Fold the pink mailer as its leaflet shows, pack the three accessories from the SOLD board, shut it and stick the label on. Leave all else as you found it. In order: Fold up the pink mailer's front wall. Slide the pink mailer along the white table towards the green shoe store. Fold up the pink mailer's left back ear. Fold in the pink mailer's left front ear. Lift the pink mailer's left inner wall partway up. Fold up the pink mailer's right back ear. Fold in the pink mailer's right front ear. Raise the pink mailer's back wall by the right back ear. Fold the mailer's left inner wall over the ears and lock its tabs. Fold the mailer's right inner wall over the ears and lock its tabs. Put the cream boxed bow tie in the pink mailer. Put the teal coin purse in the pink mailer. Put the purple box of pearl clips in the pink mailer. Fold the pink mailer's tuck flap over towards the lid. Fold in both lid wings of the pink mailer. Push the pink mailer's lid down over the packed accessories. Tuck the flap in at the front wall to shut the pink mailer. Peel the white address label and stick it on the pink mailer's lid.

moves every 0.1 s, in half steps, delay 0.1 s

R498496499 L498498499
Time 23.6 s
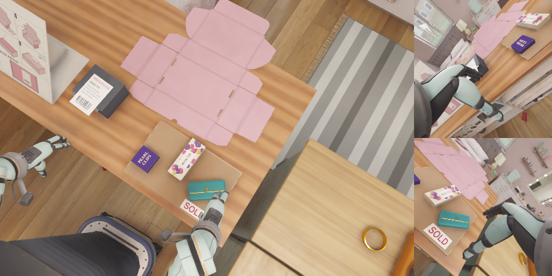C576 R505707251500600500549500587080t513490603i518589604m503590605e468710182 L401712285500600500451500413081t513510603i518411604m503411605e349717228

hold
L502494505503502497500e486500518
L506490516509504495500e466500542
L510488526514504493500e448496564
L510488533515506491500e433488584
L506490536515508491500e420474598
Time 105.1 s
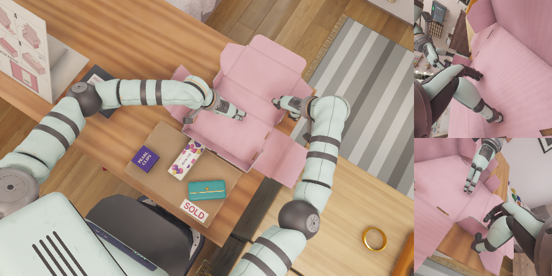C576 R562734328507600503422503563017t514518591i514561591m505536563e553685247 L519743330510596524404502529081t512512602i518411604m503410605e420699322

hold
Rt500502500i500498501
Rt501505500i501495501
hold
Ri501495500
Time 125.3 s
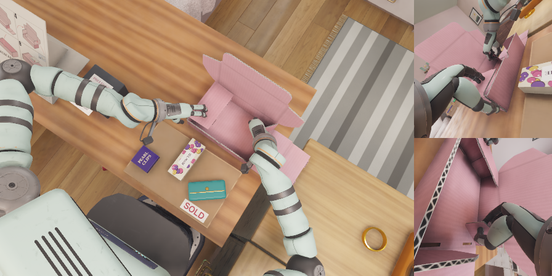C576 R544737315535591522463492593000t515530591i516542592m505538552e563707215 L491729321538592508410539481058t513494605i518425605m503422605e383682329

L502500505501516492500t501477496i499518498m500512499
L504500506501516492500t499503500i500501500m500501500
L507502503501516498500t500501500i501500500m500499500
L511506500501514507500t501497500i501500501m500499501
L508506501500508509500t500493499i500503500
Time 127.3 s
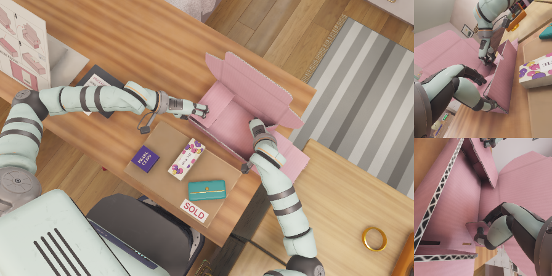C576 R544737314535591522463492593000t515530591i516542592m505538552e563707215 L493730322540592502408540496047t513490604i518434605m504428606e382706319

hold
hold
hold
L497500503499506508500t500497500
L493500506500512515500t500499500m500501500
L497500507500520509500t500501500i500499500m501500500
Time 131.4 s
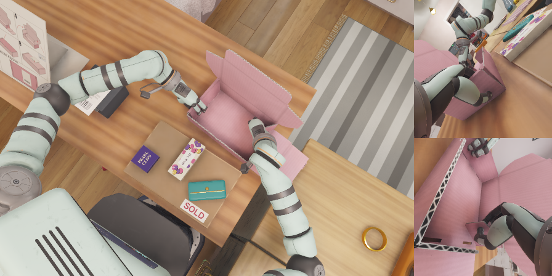C576 R544737315535591522463492593000t515530591i516542592m505538552e563707215 L493739331529594483419534548012t514470602i518448605m503444604e396704323

Lt500481493i498517493m501505499
Lt500480492i498517493
Lt500479491i500517492m500504498
Lt501478490i501518492m500504498
hold
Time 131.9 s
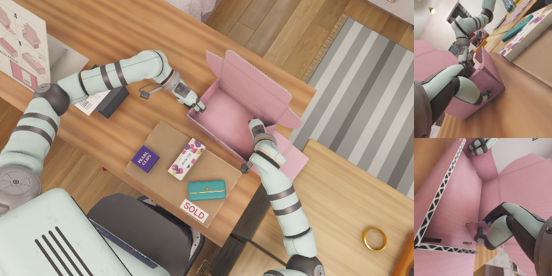C576 R544737315535591522463492593000t515530591i516542592m505538552e563707215 L493739330529594483419533549005t513468603i514452604m504449603e396704323

Lt501480491i503516493m500503499
Rt503517489 L501504498t500484494i501513495m500501500
L499510497t499488495i500510496m500500501
L499516497t498490497i498508497
L501520498t499492498i499508497m500499500
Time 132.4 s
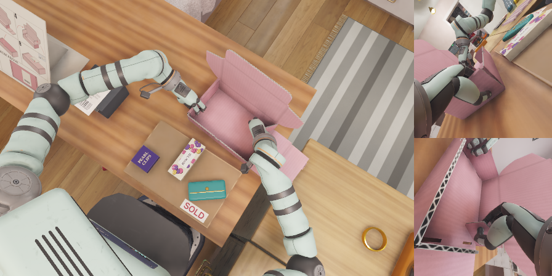C576 R544737314535591522463492593000t515530591i516542592m505538552e563707215 L493739331529594483419533548006t513468602i518452604m504448604e396704323

L501520498t501492498i499507498
Lt501493498
L501516498498500499500i500506498
hold
Lt501494498i500506498
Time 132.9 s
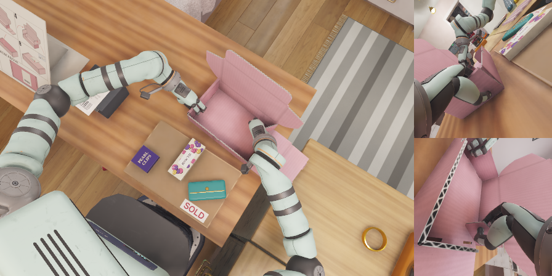C576 R544737314535591522463492593000t515530591i516542592m505538552e563707215 L493740331529594483419533548007t513468603i518451605m504447604e397704323

hold
hold
R502500496497496501500t502514492i503487490 L503512499507502510500t500496499i500504499
R506498492497492503500t501505498i501495497 L504508500513502521500t500498500i500501500
R509496489496490505500t500499500i500501500 L507502499514502523500t500501500i500499500m500499500
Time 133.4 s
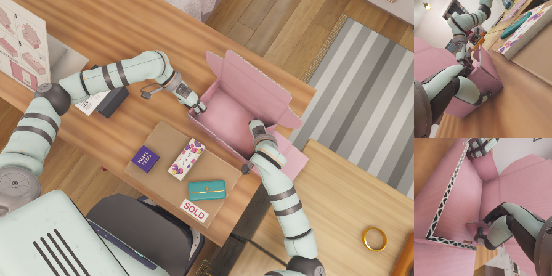C576 R544737314534592522461493592000t515530591i516542592m505538552e564706215 L493741331521597488417524550007t513468602i518450605m504447604e399702324

R510494487496490505500t500498500 L507494499516502524500t500502500i500499500m500498500
R510494487497490503500t500497500i500502501 L504490500515500526500t500503500i500498500m500498500
R507492488497490503500t500497500i499503501 L503488499516500524500t500503500i500498500m500497500
R506492487497490503500t500495500i499507500m500500501 L501490498509500515500t500507501i500493500m500494501
R506490487496492505500t499491500i498513499m500499505 Lt500514501i500486500m500488501
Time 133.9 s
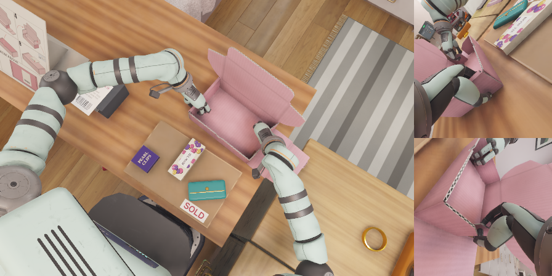C576 R547736311529593521452494588003t515526591i515546593m505538552e567702212 L494739332500600500415500552015t513473603i518447605m503443604e405693328

R501472487496496509500m500498506 L498496499t500516501i500485500m500488501
R497452486496498514500t500500499i500503500m500498506 Lt500513501m500492501
R503444479496498520500t500498499i500504500m500500505
R514448469496498524500t499493500i499508500m500500504 L499498497
R532464453494496528500t498488502i498515500 L502498495504500500500
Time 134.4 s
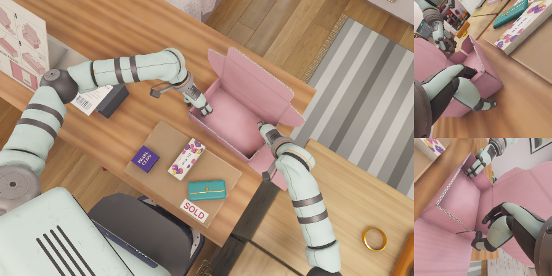C576 R548725305513597519451490587015t514519590i514558592m505536561e571694207 L494739332500600500415500552044t513489604i518432605m503432605e405693328

R548478440493496530500t498491501m500500502 L505498493506500501500
R559492434497496527500t499494500 L506500492505500502500
R564506434497498523500 L506500492505500502500
R563524440496498514500t500499499 L505506493
R557542449 L502512496
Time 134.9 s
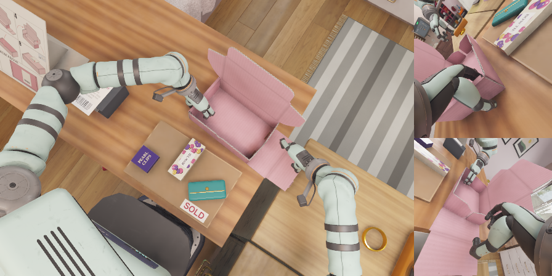C576 R564726288491598515451482585031t513509591i513569592m505536562e573691191 L496740330499600505415497552045t513489604i518432605m503432605e407693328

R539558467500500500500 L499514497
R519562482 L499514497
R506546492 L496512498m500499500
R502526496 L496512498502502501500i499498501
Lm500498500
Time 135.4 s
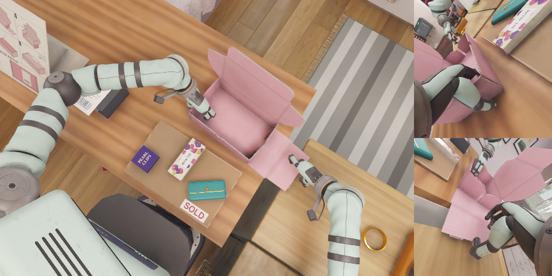C576 R570739283490598516451482585031t513509591i513570592m505536562e571697187 L496742330500600504415498552044t513490604i518433605m503433605e407694327

R499500502 Lt500501500i500497501
hold
Li500496501
Li500495501
hold
R498496499 Li501494501
R498494499
Lt500499501i501494501
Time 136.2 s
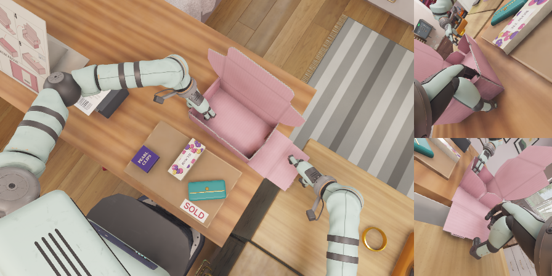C576 R570739283491598515451482585031t513509591i513570592m505536562e571697187 L496742330500600504415498553045t513490604i517434605m503431605e407694327

Li501493501
hold
hold
R501508503512500507500 Lt500500499i501492500
R504520506526500516500 L498514499
R503526503531500518500
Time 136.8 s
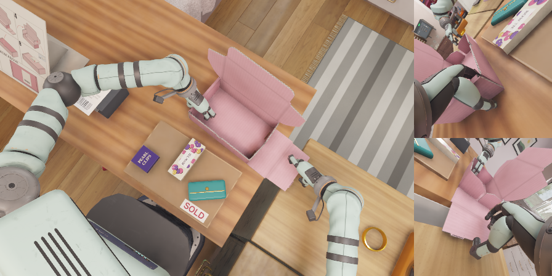C576 R570740283489598519452478585031t513509591i513570592m505536562e570699187 L496742330501600504415498553045t513490605i518433605m503431605e407694327

R499526502530502515500 Li501492501
R491516505519502511500
R485502509509500504500
R490486509507500503500 Li501490500
R493474506508500506500
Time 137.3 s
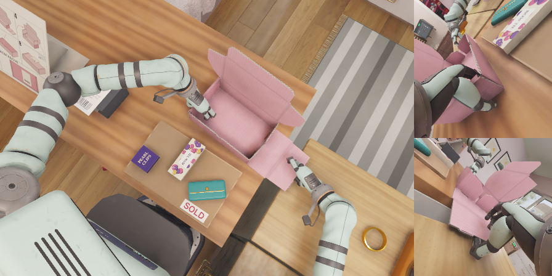C576 R568745285478589539456455577031t512509591i513570592m505536562e563711185 L496742330501600504415498553045t513490604i518433605m503431605e407694327

R495468502508500506500 Li500490500
R496466500510502507500
R493464501512502507500t501500500
R490462502511504505500 Li500490500
R482456505509506504500
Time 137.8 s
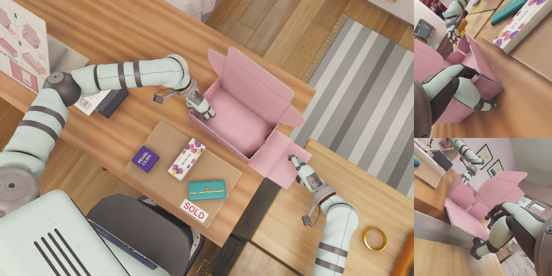C576 R567736286473584548460445573031t512509591i513570592m505536562e562712183 L496742330501600504415498553045t513490604i518433605m503431605e407694327

R476452509507508505500 Li501489500
R469450515504510502500
R463448521502512501500
R455452524500514500500
R452456525498514499500
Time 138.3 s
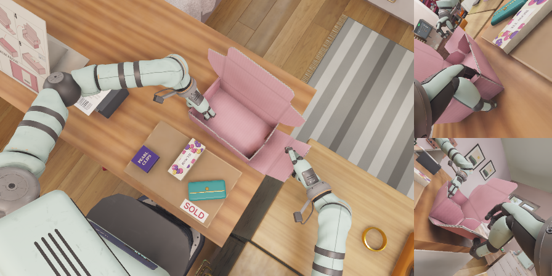C576 R560724290476580554467441573031t513509591i513570592m505536562e564709180 L496742330501600504415498553045t513490604i518433605m503431605e407694327

R454462526496512498500 Li500488500
R459470524498510499500
R471478516499506502500
R485486509499504502500
R494494504
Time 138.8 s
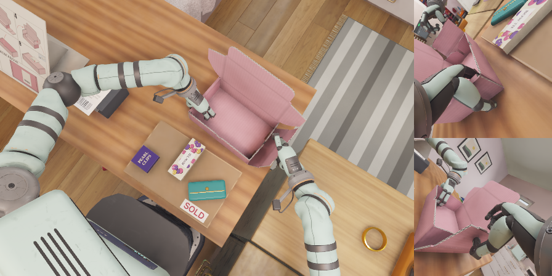C576 R548714297482582555475442578031t513509591i513570592m505536562e569699183 L496742330501600504415498553046t513490604i518432605m503431605e407694327

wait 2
Li501488500
hold
R500500500
R501502498
Li500487500
